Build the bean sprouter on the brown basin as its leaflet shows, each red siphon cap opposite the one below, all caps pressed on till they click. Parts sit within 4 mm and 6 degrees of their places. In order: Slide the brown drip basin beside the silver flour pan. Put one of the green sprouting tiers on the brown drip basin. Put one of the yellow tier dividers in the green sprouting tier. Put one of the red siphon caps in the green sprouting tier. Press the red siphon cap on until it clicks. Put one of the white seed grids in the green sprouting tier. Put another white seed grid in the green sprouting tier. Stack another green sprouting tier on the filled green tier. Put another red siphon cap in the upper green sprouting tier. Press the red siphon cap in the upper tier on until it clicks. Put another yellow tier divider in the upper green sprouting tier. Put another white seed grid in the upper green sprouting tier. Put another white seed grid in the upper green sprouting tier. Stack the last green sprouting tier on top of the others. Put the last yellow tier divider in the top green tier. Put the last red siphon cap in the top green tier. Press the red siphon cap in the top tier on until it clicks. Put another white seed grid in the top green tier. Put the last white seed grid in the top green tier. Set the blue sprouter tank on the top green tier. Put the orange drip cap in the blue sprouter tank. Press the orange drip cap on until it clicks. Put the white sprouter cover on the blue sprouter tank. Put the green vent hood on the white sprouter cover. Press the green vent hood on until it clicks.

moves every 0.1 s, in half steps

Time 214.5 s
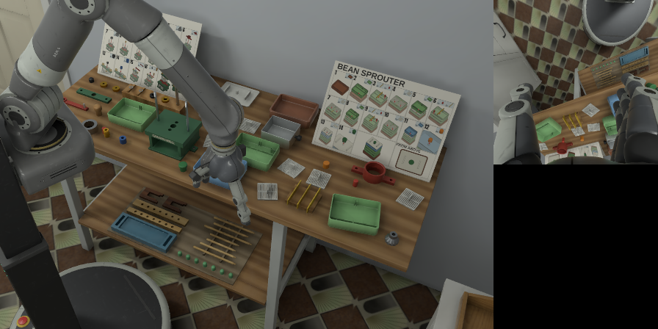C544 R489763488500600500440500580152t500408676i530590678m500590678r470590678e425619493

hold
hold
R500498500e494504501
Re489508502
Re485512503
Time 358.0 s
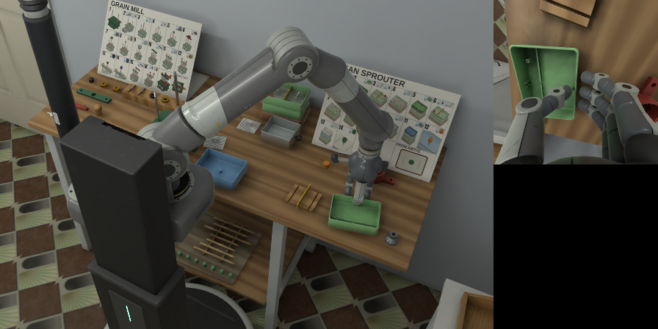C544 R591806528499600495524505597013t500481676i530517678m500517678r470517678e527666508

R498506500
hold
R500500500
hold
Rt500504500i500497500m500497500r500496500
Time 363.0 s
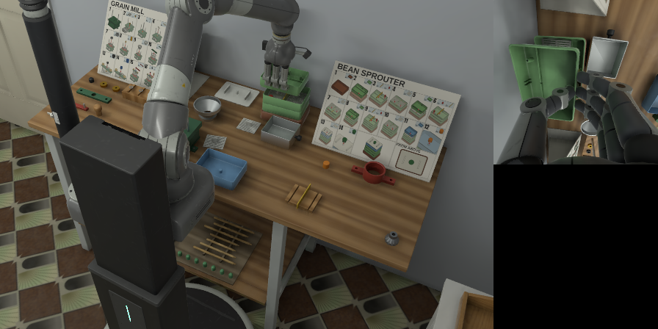C544 R533773632502600505461506408000t500488675i530509677m500508677r470508678e466667564

hold
hold
R503502494502498500500
R506504489504498499500
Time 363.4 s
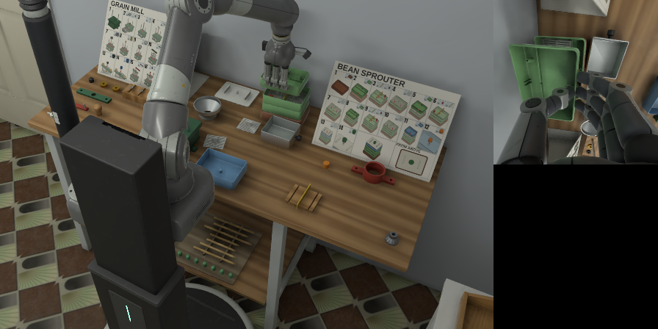C544 R533774631503600506461507408000t500488675i530509677m500508677r470508678e466666564

R509506483504498499500
R510510480504498499500
R512514482504498499500
R509514487
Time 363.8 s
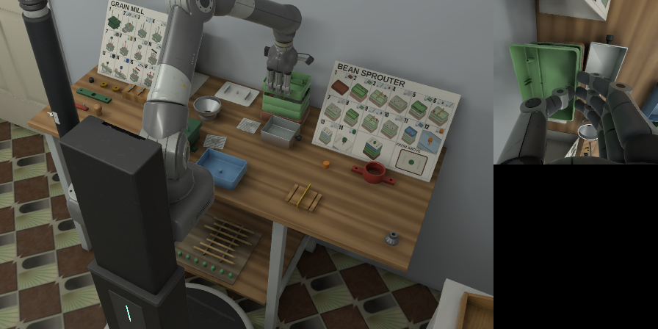C544 R535776628503600509463510408000t500487675i530509677m500508677r470508678e467664562

R503510493
R500510498
R500508500
R500508500
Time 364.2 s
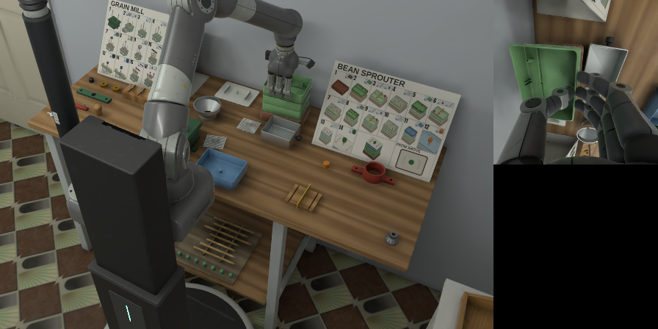C544 R536779627503599510463510408000t500487675i530509677m500508677r470508678e467665563

R498508500
R500506500
R500502500
hold
hold
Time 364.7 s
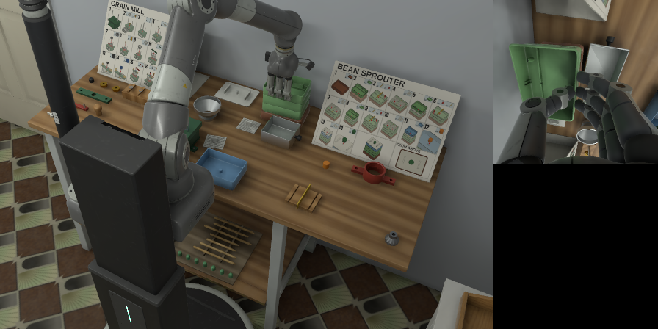C544 R536780627503599510463510408000t500487675i530509677m500508677r470508678e468665563

Rt500510496i500494498m500494498r500493497
Rt500501500i500499500m500499500r500499500
Rt500499500i500502500m500502500r500502500
Rt500498500i500503500m500503500r500503500
Rt500497499i500504499m500504499r500504499
Rt500495500i500505500m500506500r500508500
R500502500t500494500i500505500
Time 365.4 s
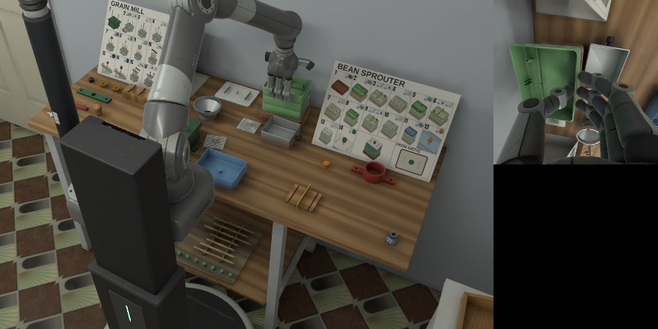C544 R536780627503599510463510408006t500484675i530513677m500513677r470512678e467665563

Rt500494501i500504501m500504501
R500496500t500498500r500502500
R500488500t500501500
R500478500
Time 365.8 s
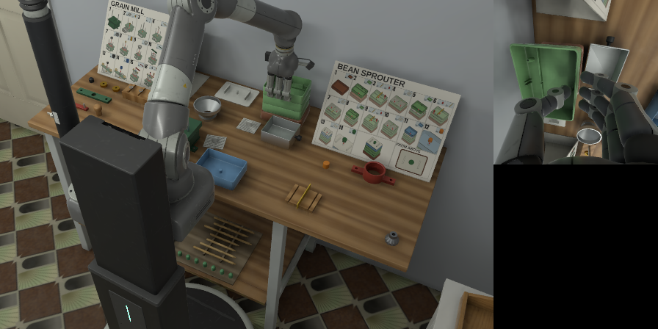C544 R536780627503599510463510408014t500479676i530517678m500516678r470517678e467665563

R500470500
R500466500
R500468500
R502478498
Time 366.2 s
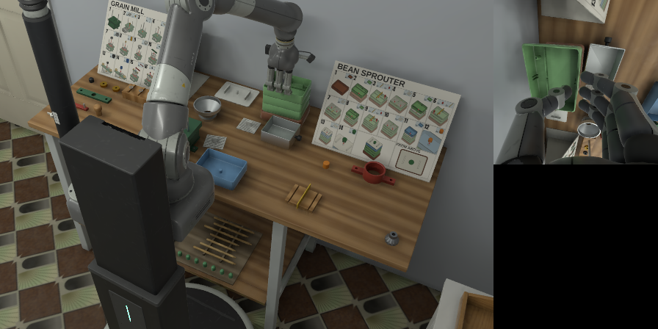C544 R536773627503599510463511408012t500481675i530517678m500516678r470517678e466662561

hold
hold
hold
R502484480500490500500m500499500
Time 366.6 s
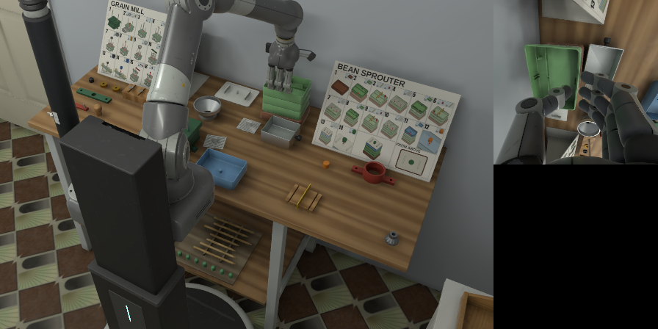C544 R536771627503599510464510407012t500481675i530517678m500516678r470517678e466662560

R507472454498478502500t500504499i500498499m500498499r500498499
R513486423496468501500t500501500i500499500m500499500r500499500
R515512401496458501500t500505498i500497499m500497499r500497499
R515528391494450501500t500508497i500496499m500496499r500496499
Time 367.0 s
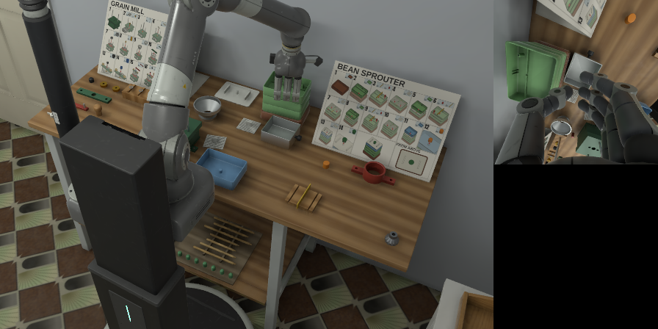C544 R539770608500600508491508401007t500484675i530515677m500514677r470515677e469653552

R518532387494450501500t500500501i500500501m500500501r500499501
R518536387494450501500t500500501i500500501m500500501r500500501
R516538387494450499500t500496502i500502501m500502501
R516538387494450499500
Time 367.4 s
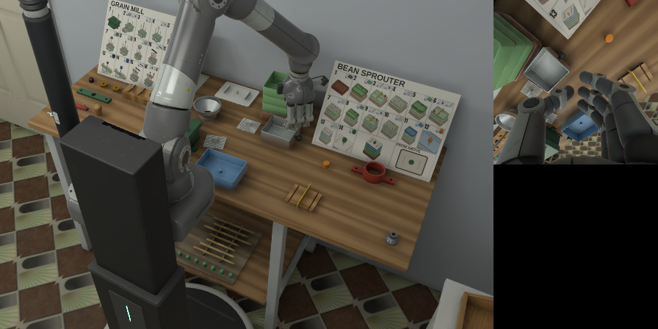C544 R543779583499600504530504405006t500485675i530515678m500514678r470515678e477647543

R516536387494450499500m500501500
R516536387493450497500
R516536387494450497500
R516538387494450497500
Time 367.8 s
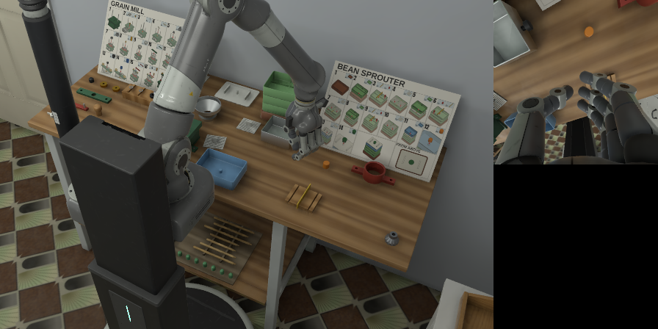C544 R546786561500600500561500421008t500483675i530515678m500515678r470515678e485644534

R517540389495450495500
R513544401497456495500
R510550416496464497500
R508550440496474497500
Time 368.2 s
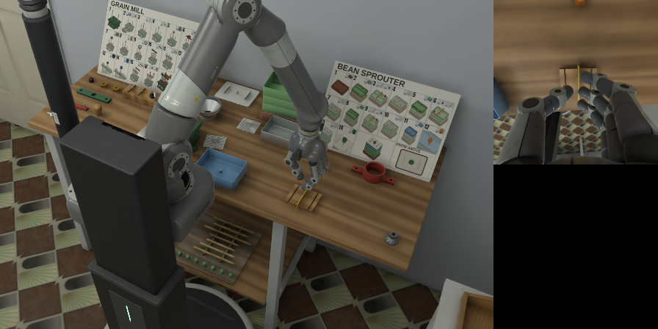C544 R550798537504600498585496448008t500483675i530515678m500515678r470515678e494645527

R505544466498486498500
R501526486500494500500
R501508496500498500500
hold
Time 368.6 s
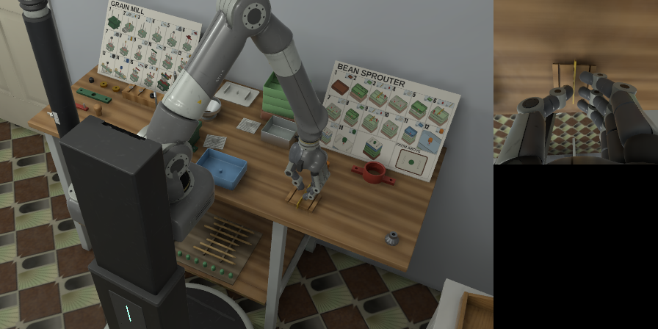C544 R551802534504600498588495452008t500483675i530515678m500515678r470515678e500647525

hold
R500510502
R500522502
R500528502500502500500
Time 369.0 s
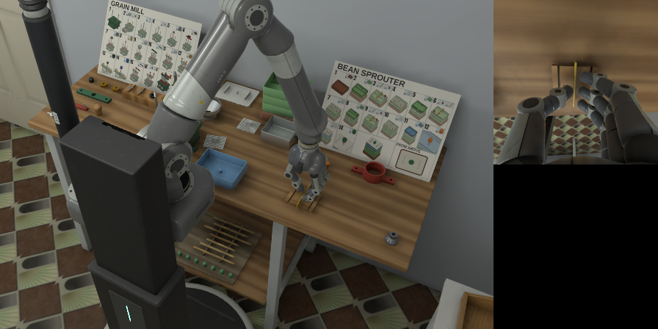C544 R551805534504600497587495452008t500483675i530515678m500515678r470515678e501649527

R500524502
R498520500
R498514500
R500506500
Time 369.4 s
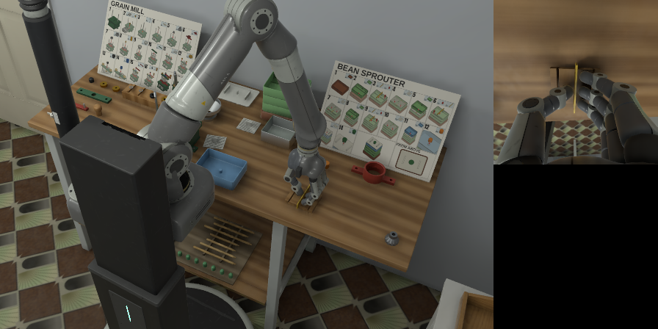C544 R550809534504600497587495451008t500483675i530515678m500515678r470515678e504652528

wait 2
Rt500503501i500496500m500495500r500496500
Rt500504501i500495500r500495500
Ri500495500m500495500r500495500
Rt500505500i500495500m500494500r500495500
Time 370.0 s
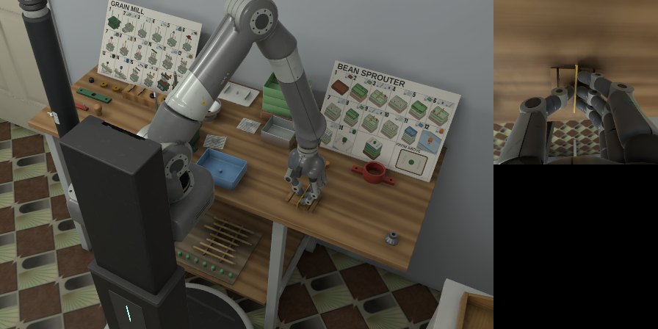C544 R550809534504600498587495451002t500486676i530511678m500511678r470511678e504652528

R500500500t500501500i500499500m500499500r500499500
R500482500497500495500t500504498i500499499m500498499r500499499
R499460504495496493500t500507496i500498498m500497498r500497498
R497440524497480495500t500508496i500497498m500496498
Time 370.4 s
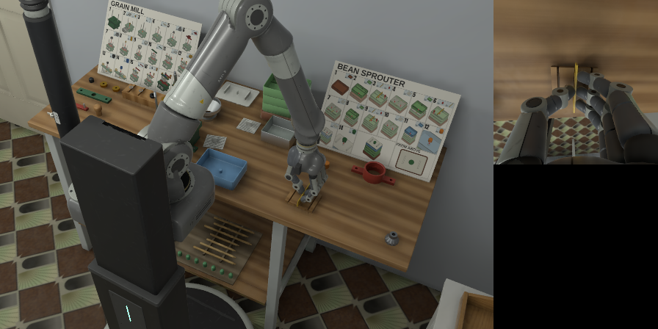C544 R551805535507600496588492452000t500487676i530511678m500510678r470510678e499649528

R496430544500460500500
R496440562500444502500i500496499m500495498r500496499
R496452575499434504500
R494462582499430504500
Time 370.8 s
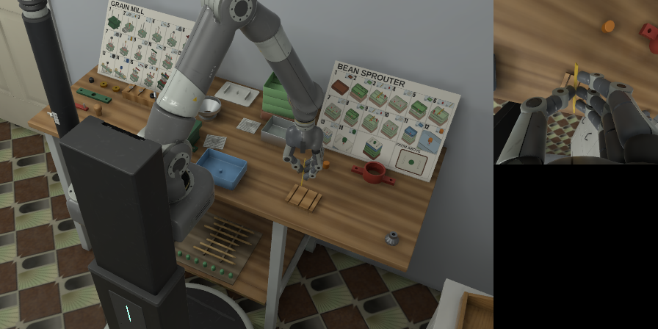C544 R549793545508600499598492484000t500488675i530510678m500510678r470510678e491642525

R494466582499428504500
R493468578499430504500
R495468578499430504500
R495468580499430504500
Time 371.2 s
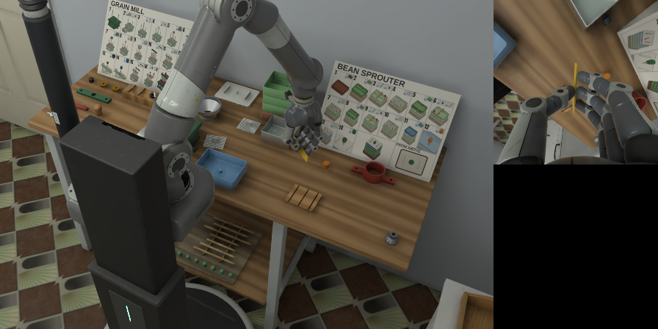C544 R548784566505600501590495544000t500488675i530510678m500510678r470509678e491642525

R494468582499430504500
R495468580499430504500
R495468580500430502500
R495468580498430502500
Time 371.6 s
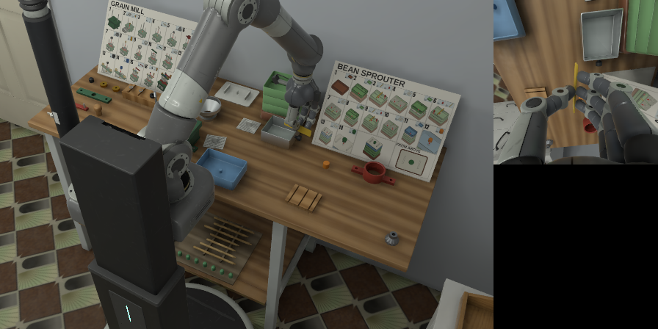C544 R546777584502600502553497585000t500488675i530510678m500510678r470509678e493644527

R493468580498428502500e519522516
R494468582498430502500e521524518
R495468580498430502500
R493468580498430500500
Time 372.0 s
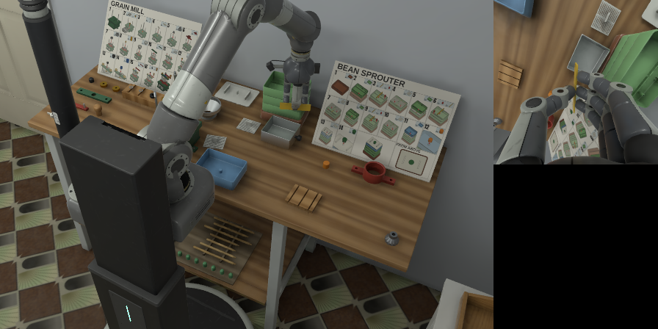C544 R545770600500600500508500600000t500488675i530510678m500510678r470509678e497650532

R493470580498430500500
R492478582498428500500
R494488582496428497500
R494496582496428497500
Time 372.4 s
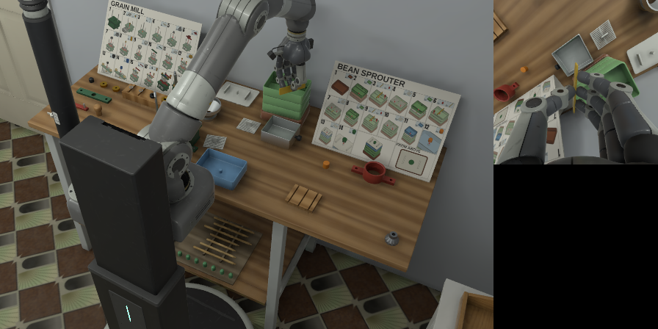C544 R543764620501600497448503585000t500488675i530510678m500510678r470509678e500658540

R493502580498430498500
R494512574500436498500
R494522564500442498500
R495532546500458498500
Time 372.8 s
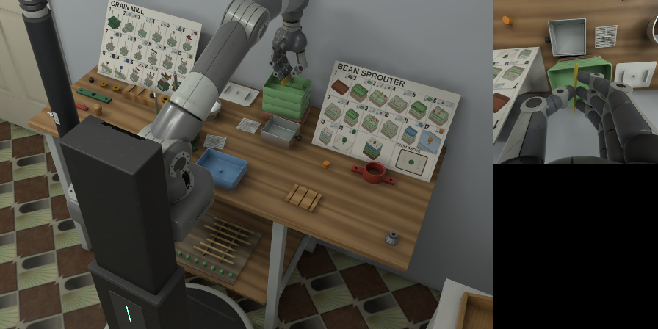C544 R541767636503600497413504550000t500488675i530510678m500510678r470509678e502670551

R499534528500476498500
R500522512500490498500
R499510504502496498500
hold
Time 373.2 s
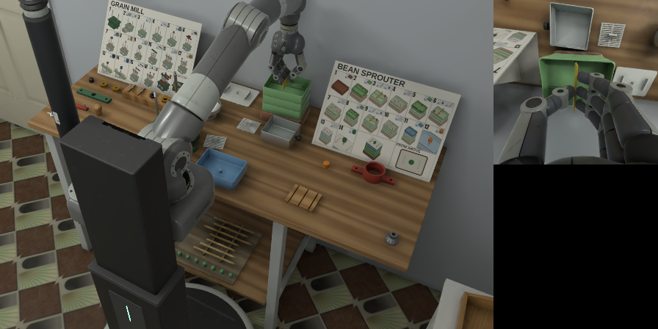C544 R541772640505600498408505539000t500488675i530510678m500510678r470509678e502675554

R500500500
hold
hold
R500498498502498502500
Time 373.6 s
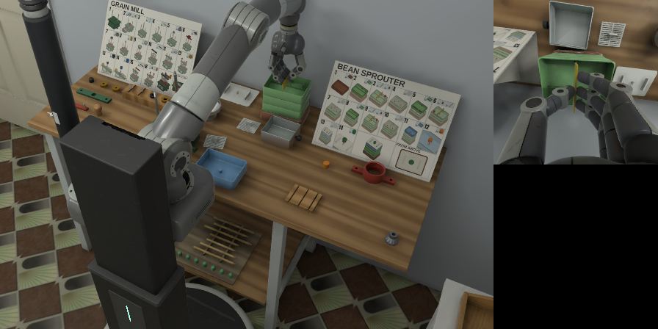C544 R541772640505600498408505539000t500488675i530510678m500510678r470509678e502675554

R500498498501498504500
R502504498
R500512498
R500516500
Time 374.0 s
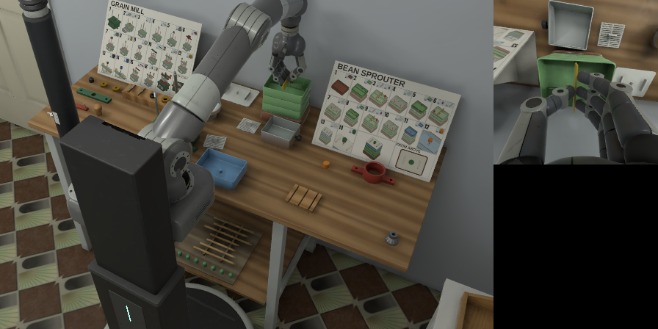C544 R541774640503600499408503538000t500488675i530510678m500510678r470509678e503675553

R500518500
R500514500
R500510500
R496504499
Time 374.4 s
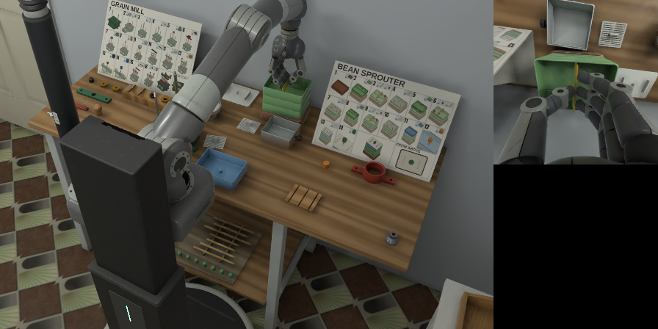C544 R541776640503600499408503538000t500488675i530510678m500510678r470509678e503677554

R494504501502500502500
R500504500504500509500
R507506497507500516500
R509508496507500518500
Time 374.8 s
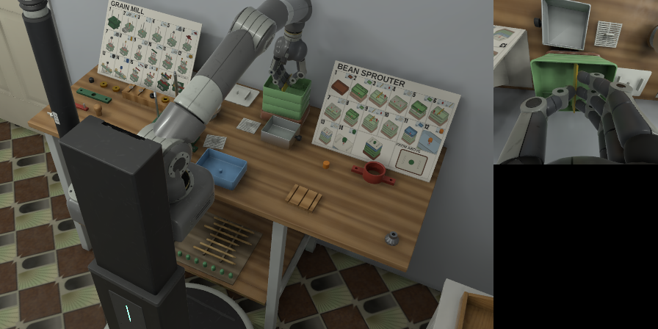C544 R541777640495600502408494538000t500488675i530510678m500510678r470510678e506678552

R509508498506500513500
R504506499505500507500
Rt500506498r500495498
hold
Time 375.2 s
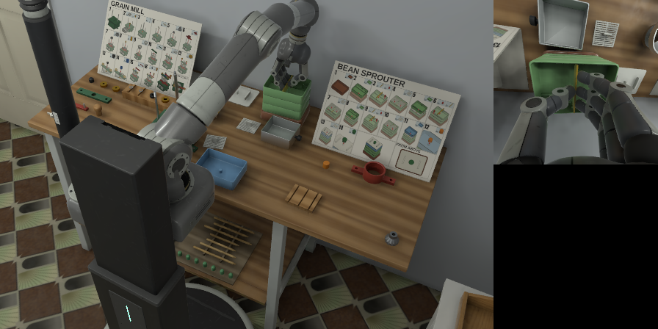C544 R541778640490599505408489538000t500487676i530510678m500509678r470509678e510680551

hold
R500506500
R500510500
R500512500
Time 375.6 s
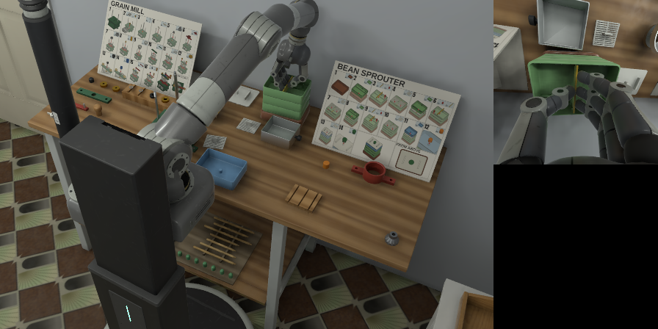C544 R541780640490599505408489538000t500487676i530510678m500509678r470509678e510680551

R500508500
R500506498
R500504500
R500502500
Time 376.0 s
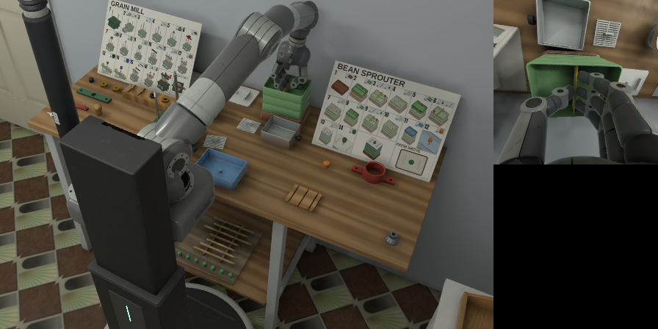C544 R541781640490599505408489538000t500487676i530510678m500509678r470509678e510681551

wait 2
Rt500503499i500498499m500498499r500498499
Rt500500499i500499500m500499500r500499500
Rt500498500i500502500m500502500r500502500
Rt500497500i500503500m500503500r500503500
Rt500496500i500504500m500504500r500504500
Rt500497500
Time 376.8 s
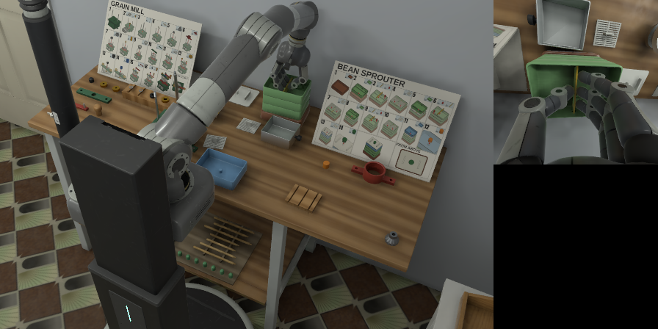C544 R541781640490599505408489538004t500484676i530512678m500512678r470512678e510681551

Rm500503500r500503500
Ri500502500
R500496500i500501500r500502500
R500488500
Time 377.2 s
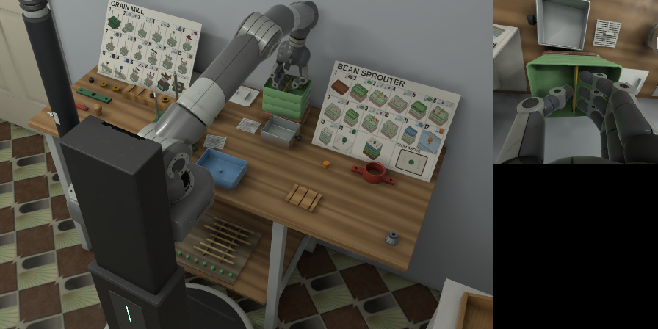C544 R541781640490599505408489538009t500483676i530515678m500515678r470515678e510680551

R500478500
R500468500
R500466500
R500470500
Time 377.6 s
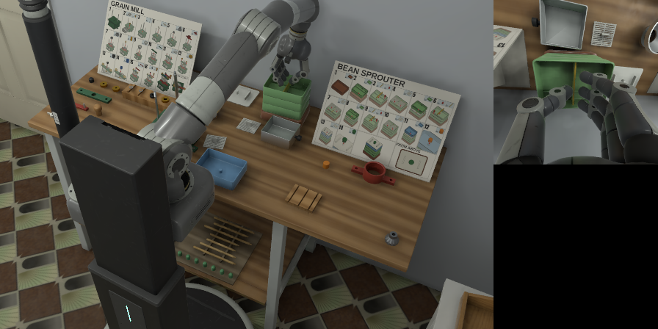C544 R541775640490599505408489538009t500483676i530515678m500515678r470515678e509678550

R500480500
hold
hold
hold
R500498500
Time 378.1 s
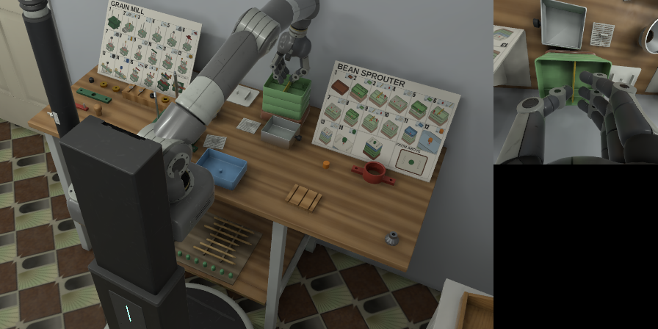C544 R541772640490599505408489538009t500483676i530515678m500515678r470515678e508677550

R500496500
R500496500
hold
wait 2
Rt500496502i500506502m500504502r500506502
